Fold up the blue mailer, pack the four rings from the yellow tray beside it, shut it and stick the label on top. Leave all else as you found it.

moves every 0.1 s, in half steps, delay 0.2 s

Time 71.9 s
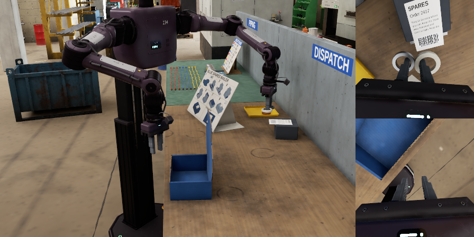C520 R469658583500600500433500426031e402557578 L611661709500600500448500415021e568555760

L430496419497510499500e513500459
L424496426498510501500
L415498437500510500500
L409498448500510500500
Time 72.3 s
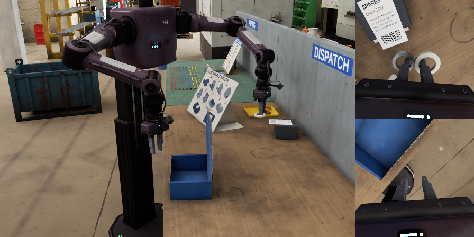C520 R469658583500600500433500426031e402557578 L596660690500600500441500419021e571555752

L401498464500510500500
L396498479500508500500
L393500493500508500500
L394498503500508500500e500506489
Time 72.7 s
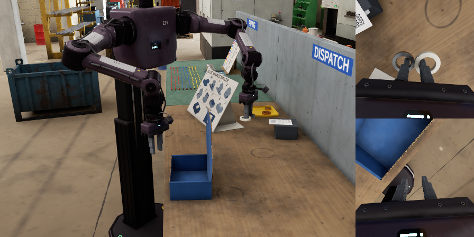C520 R469658583500600500433500426031e401557578 L576660679500600500435500424021e572558746

L398498508501508502500e501504487
L407500507501508502500
L430500507500506500500
L455498504
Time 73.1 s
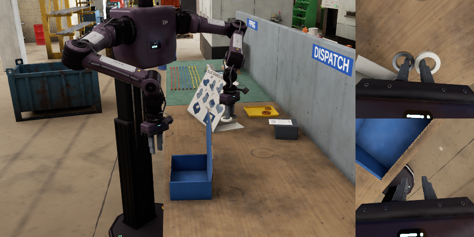C520 R469658583500600500433500426031e402557578 L553660680500600500431500428021e572559745

L475498503
hold
hold
L501498502500502500500
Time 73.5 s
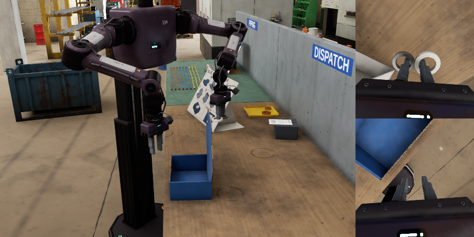C520 R469658583500600500433500426031e402557578 L544660680500600500429500429021e572562742

hold
hold
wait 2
L500500504
hold
